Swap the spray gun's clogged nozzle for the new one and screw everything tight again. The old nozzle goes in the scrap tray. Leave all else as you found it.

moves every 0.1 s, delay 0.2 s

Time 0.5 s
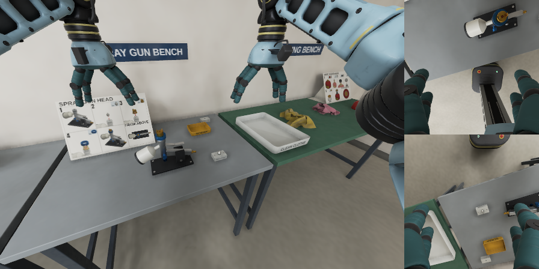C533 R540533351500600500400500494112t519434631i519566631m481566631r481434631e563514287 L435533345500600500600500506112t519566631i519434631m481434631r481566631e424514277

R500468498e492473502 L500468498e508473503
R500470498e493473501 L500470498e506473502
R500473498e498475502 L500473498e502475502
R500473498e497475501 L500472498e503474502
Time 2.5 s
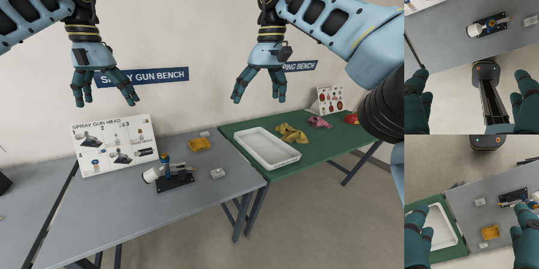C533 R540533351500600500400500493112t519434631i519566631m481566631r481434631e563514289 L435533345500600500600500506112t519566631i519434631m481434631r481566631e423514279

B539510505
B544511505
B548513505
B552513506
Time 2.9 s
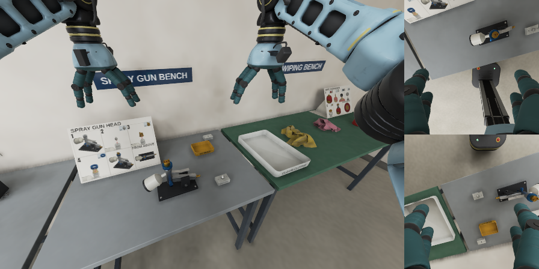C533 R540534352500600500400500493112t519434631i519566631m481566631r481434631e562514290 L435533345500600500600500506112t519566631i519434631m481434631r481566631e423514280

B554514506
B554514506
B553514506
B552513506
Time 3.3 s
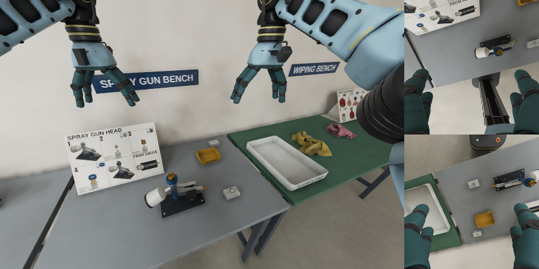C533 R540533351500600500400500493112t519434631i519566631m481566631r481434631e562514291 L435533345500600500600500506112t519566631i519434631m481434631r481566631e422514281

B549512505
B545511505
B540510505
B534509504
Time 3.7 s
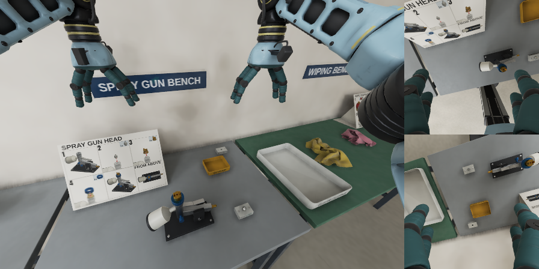C533 R540533351500600500400500493112t519434631i519566631m481566631r481434631e564514287 L435533344500600500600500506112t519566631i519434631m481434631r481566631e423514277

B527507503
B520505502
B512503501
hold
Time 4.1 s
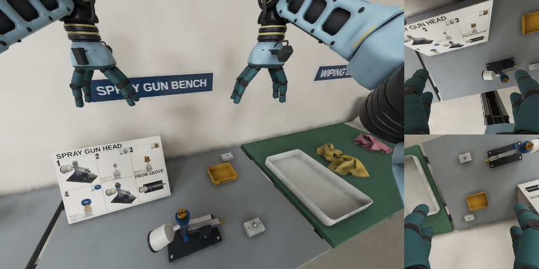C533 R540533351500600500400500494112t519434631i519566631m481566631r481434631e564514286 L435533344500600500600500506112t519566631i519434631m481434631r481566631e423514276

hold
hold
hold
hold
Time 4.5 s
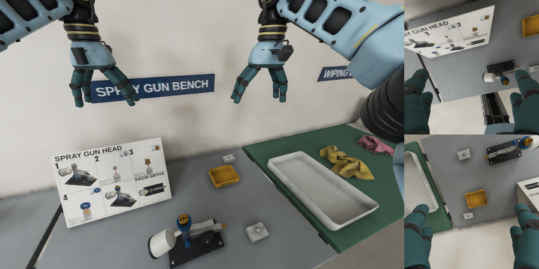C533 R540533351500600500400500494112t519434631i519566631m481566631r481434631e564513286 L435533344500600500600500506112t519566631i519434631m481434631r481566631e423514276

hold
hold
hold
hold
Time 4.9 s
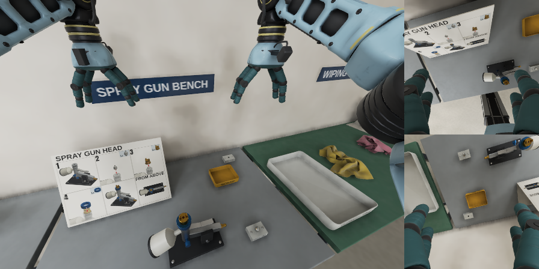C533 R540533351500600500400500494112t519434631i519566631m481566631r481434631e564514287 L435533345500600500600500506112t519566631i519434631m481434631r481566631e423514277

hold
hold
hold
R500510495500498500500t500508500i500492500m500492500r500508500 L506508494500505500500t500492500i500508500m500508500r500492500
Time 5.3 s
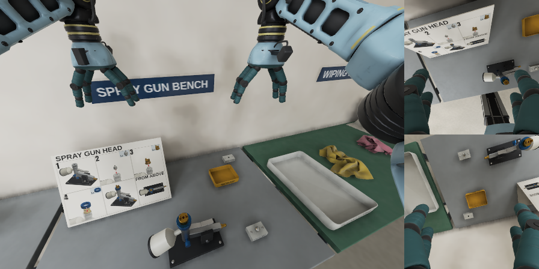C533 R540533351500600500400500493112t519434631i519566631m481566631r481434631e564514287 L435533344500600500600500506112t519566631i519434631m481434631r481566631e423514277

R500520490500496500500t500512500i500488500m500488500r500512500 L512518488500512500500t500488500i500512500m500512500r500488500
R501534483500493500500t500511500i500489500m500489500r500511500 L520530480500523500500t500489500i500512500m500512500r500488500
R501544478500489500500t500511499i500490499m500490499r500510499 L526538474500533500500t500489500i500511500m500511500r500489500
R500552474500485500500t500511500i500489500m500489500r500511500 L531544471500543499500t500489500i500511500m500511500r500489500
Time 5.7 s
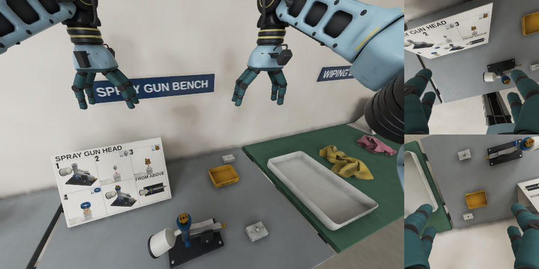C533 R540536350500600500400500492101t519442632i519559632m481559632r481441632e568513286 L436535343500600500600500502102t519559631i519440631m481440631r481560631e420513275

R500557473500482501500t500511500i500489500m500489500r500511500 L532547470500550499500t500489500i500511500m500511500r500489500e472511492
R499560473500480501500t500512500i500488500m500488500r500512500 L531547471500554499500t500489500i500511500m500511500r500489500e477513496
R499561473499479501500t500512500i500489500m500489500r500511500 L530546473499556499500t500489500i500511500m500511500r500489500e482514500
R499561472499478500500t500512500i500489500m500489500r500511500 L529544473499557499500t500489500i500511500m500511500r500489500e486516504
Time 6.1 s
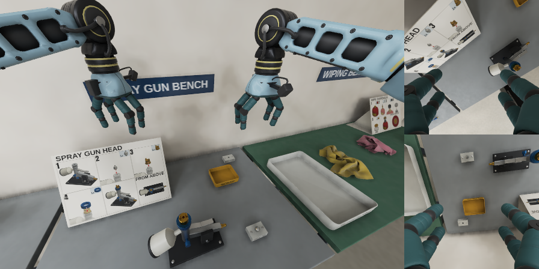C533 R540552343501600500403501477074t519456631i519546631m481546631r481454631e583516283 L445549336499600500591501459075t519545631i519454631m481454631r481546631e409515271

R499561472499478500500t500512500i500488500m500488500r500512500 L528543474499557499500t500495500i500509500m500509500r500491500e489516506
R499560473499480500500t500512500i500488500m500488500r500512500 L528542474499557499500t500496500i500505500m500505500r500495500e492517508
R499558474499481501500t500505500i500488500m500488500r500512500 L528542474499556499500t500496499i500505499m500505499r500495499e495517510
R499553476500485501500t500505500i500494500m500494500r500506500 L529543474499556499500t500488497i500516496m500516496r500484496e498517512
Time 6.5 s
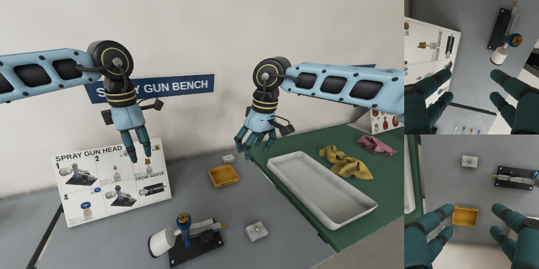C533 R539573335501600500411501454046t519471631i519533631m481533631r481467631e594522281 L455564327499600501549501413050t519532631i519466632m481466632r481534632e403520271

R500548478500488500500i500494500m500494500r500506500 L530545473500556499500t500500499i500501500m500501500r500499500e501517513
R500540481500492500500t500509497i500488496m500488496r500512496 L532546471500554499500t500504501e504517515
R500533484t500502499i500497499m500497499r500503499 L534545469500551499500e508516517
R499521489t500499500 L534541469499544499500e512514518
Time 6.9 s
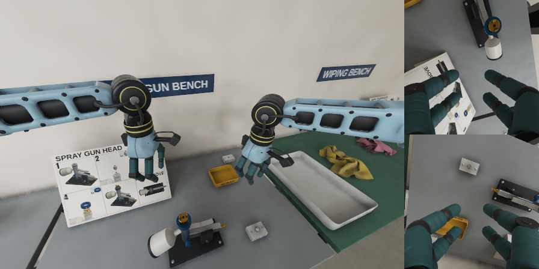C533 R539591327500600500421500438028t519479631i519523631m481523631r481477631e599528280 L464579319499600500486500401033t519525630i519476630m481476630r481524630e402525275

Ri500503501m500503501r500497501 L532535470499536499500
Ri500502501m500502501r500498501 L529528473500523499500
L524522477500513499500
L516513485
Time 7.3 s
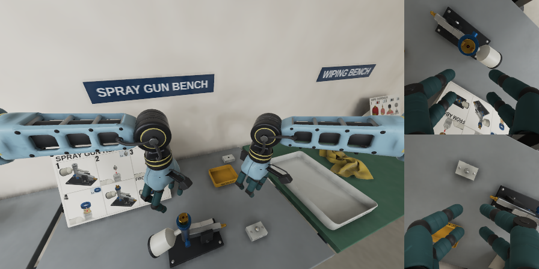C533 R539600323500600500424500435022t519480630i519519630m481519630r481481630e601530281 L475593309499600500437500422045t519531631i519470631m481470631r481530631e405529280

hold
L502501497
hold
hold
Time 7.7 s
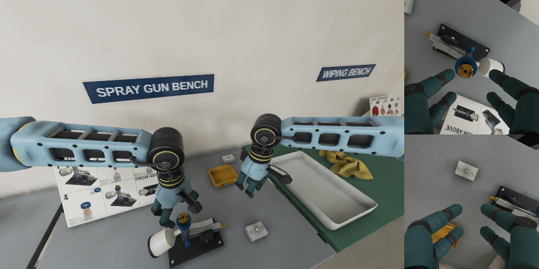C533 R539600323500600500424500435024t519480631i519520631m481520631r481480631e601530281 L482599303500600500429500430045t519531631i519470631m481470631r481530631e409531283

hold
hold
R500499498 L499499498
hold
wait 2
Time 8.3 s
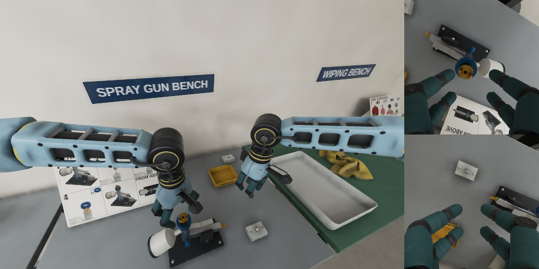C533 R539600323500600500424500435024t519480631i519520631m481520631r481480631e601530281 L482599303500600500429500430045t519531631i519470631m481470631r481530631e409531283

L502508500500504500500
L504516501500509500500
L506525503500515500500
L506529503500519500500
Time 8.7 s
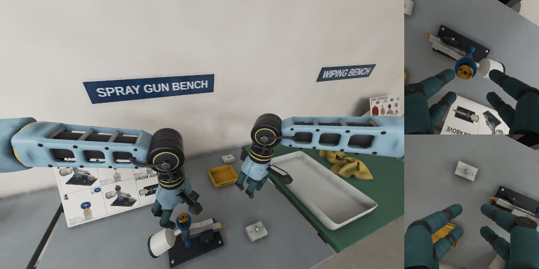C533 R539600323500600500424500435024t519480631i519520631m481520631r481480631e601530281 L482599303500600500428500430045t519531631i519470631m481470631r481530631e409531283

L505530502500518500500e509514510
L503528500501514500500e508512508
L501523499501508500500e505508505
L500518499
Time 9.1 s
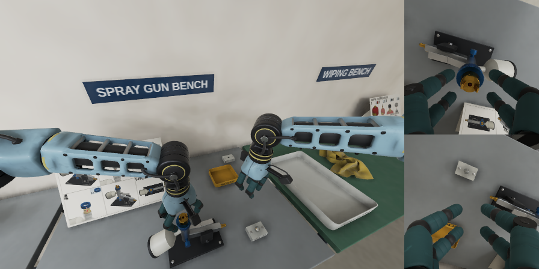C533 R539600323500600500424500435024t519480631i519520631m481520631r481480631e601530280 L484609304500600499415499447045t519531631i519470631m481470631r481530631e412536287

hold
hold
L499501499
hold
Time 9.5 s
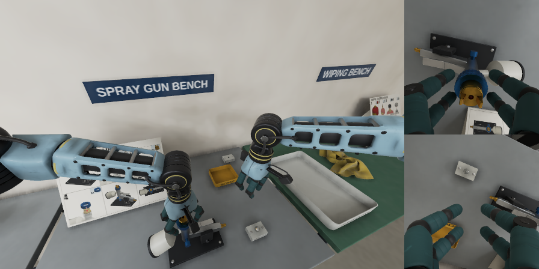C533 R539600323500600500424500435024t519480631i519520631m481520631r481480631e601530280 L485615305500600500413500451045t519531631i519470631m481470631r481530631e413538288

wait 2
L500499499t500488500i500512500m500512500r500488500
hold
L501499499t500496499i500506499m500506499r500494499
Lt500488495i500521492m500521492r500480492
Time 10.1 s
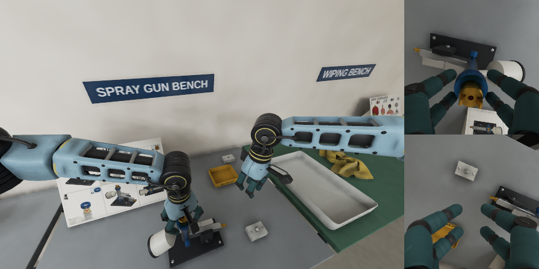C533 R539600323500600500424500435024t519480631i519520631m481520631r481480631e601530281 L484615305500600500413500451040t519528631i519472631m481472631r481528631e413538288

Lt500477489i500536481m500535481r500465481
Lt500471486i500542474m500541475r500457474
L499498498500494500500t500471485i500543472m500542472r500456471
L500498498500485500500t499470484i500545469m500543470r500455469
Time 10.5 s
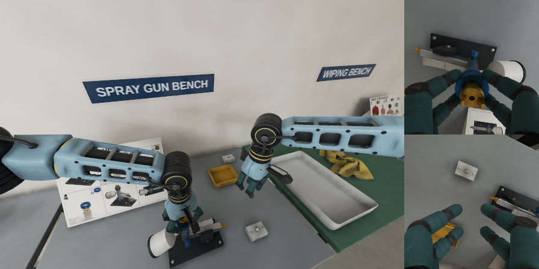C533 R539600323500600500424500435024t519480631i519520631m481520631r481480631e601530280 L485615305500600500413500451024t519520630i519480630m481480630r481521630e414538288

L500498498500472500500
L500498498500459500500m500543469r500457469
L500498498500447500500e503493499
L500498498500438500500
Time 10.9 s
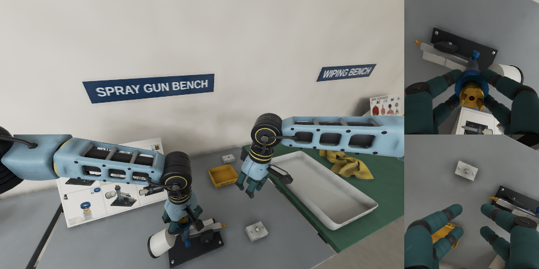C533 R539600323500600500424500435024t519480631i519520631m481520631r481480631e601530280 L485615305500600500420500440023t520519629i519480630m481481630r481519630e414538288

L500498498500433500500e504489498
L500498498500432500500
L500498498500431500500
L500498498500431500500e505488497
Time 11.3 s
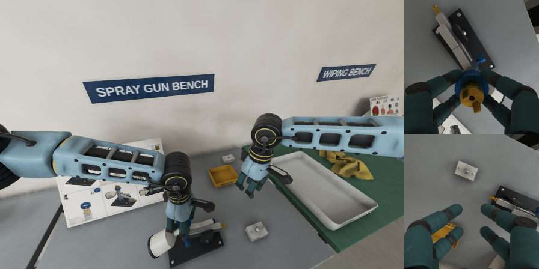C533 R539600323500600500424500435024t519480631i519520631m481520631r481480631e601530280 L485616305500600500482500402022t520519629i519480630m481481630r481519630e415536288

L500498498500431500500
L500498498500431500500
L500498499500431500500e507487496
L500498499500431500500
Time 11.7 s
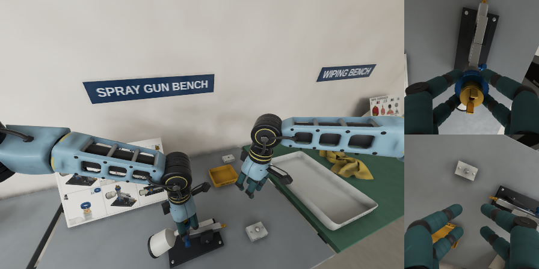C533 R539600323500600500424500435024t519480631i519520631m481520631r481480631e601530280 L485616304500600500558500418022t520519629i519480630m481482630r481519630e416532287

L500498499500431500500
L500498499500431500500e509485495
L500498499500432500500
L500498499500432500500
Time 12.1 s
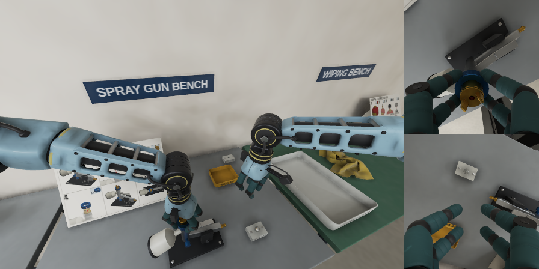C533 R539600323500600500424500435024t519480631i519520631m481520631r481480631e601530280 L485616305500600500599500484022t520519629i519480630m481482630r481519630e418527286

L500498499500432500500
L500498499500431501500e514483492
L500498499500431501500t498472485i501544468m501543470r501457469
L500498499500431501500
